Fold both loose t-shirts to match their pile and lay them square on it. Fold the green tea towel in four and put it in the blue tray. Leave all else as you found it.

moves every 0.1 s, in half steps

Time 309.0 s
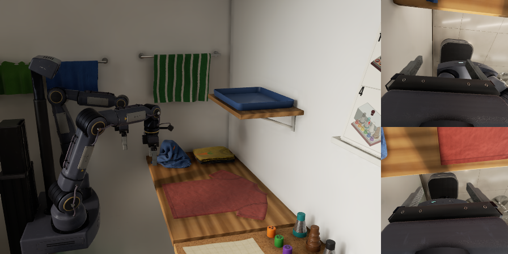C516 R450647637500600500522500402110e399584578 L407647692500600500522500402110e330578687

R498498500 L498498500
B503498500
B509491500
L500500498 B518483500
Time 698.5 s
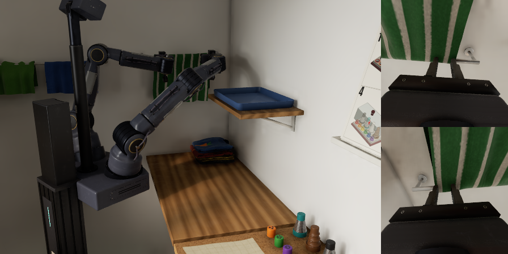C516 R516535742478491597402500478031e493551617 L454535728478491597402500478031e389526664

hold
L496498502
L496498504
hold
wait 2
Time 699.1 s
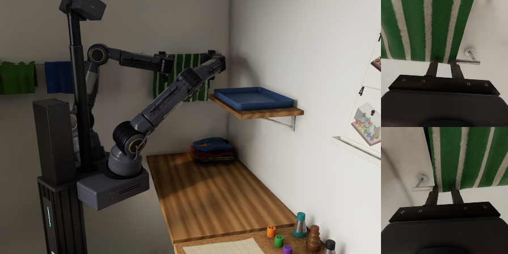C516 R516535742478491597402500478031e493551617 L454535728478491597402500478031e389526664

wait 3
R494496503 L496496502
R494492503 L496494502
R494490503 L494492501
R494490503 L494490501
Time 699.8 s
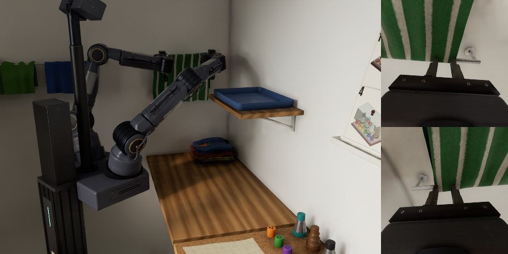C516 R517534742478491597402500478031e492551617 L454534728478491597402500478031e389526664

R494490503 L496490502
R494492501 L496492504
R494494503
R494496503 L496496502
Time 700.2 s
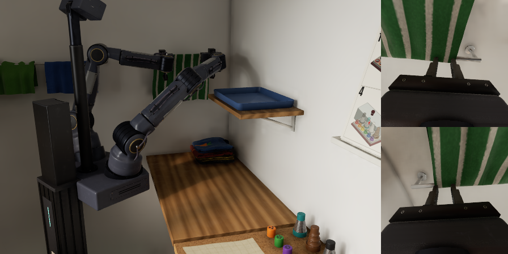C516 R517533742478491597402500478031e492551618 L454533728478491597402500478031e389526664

hold
hold
hold
R494496499 L496498500
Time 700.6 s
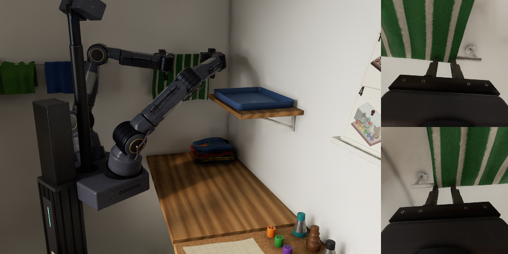C516 R517533742478491597402500478031e492551618 L454532728478491597402500478031e389526664

R494496495 L496498496
R497498492 L497500492
R499500490 L499500488
R499504490 L499504488
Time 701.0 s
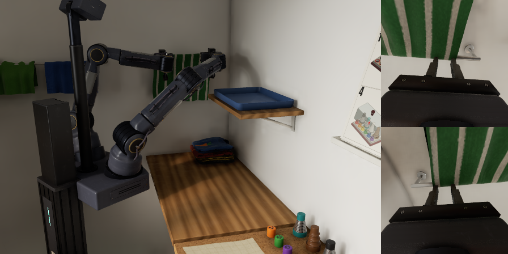C516 R517533741478491597403500478031e492550616 L454533727478491597402500478031e389526664

R497508494 L497510494
R496510500 L496512502
R496508504 L495508506
R495506508 L495506508
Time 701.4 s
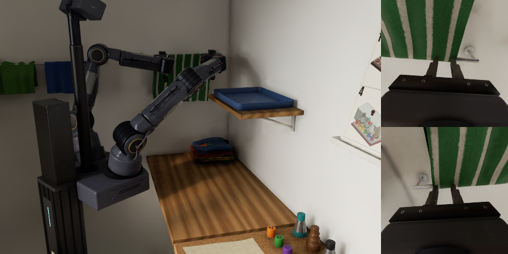C516 R517535741478491597403500478031e493551615 L454534726478491597402500478031e389526663

R495502508 L493502507
hold
L496498502
hold
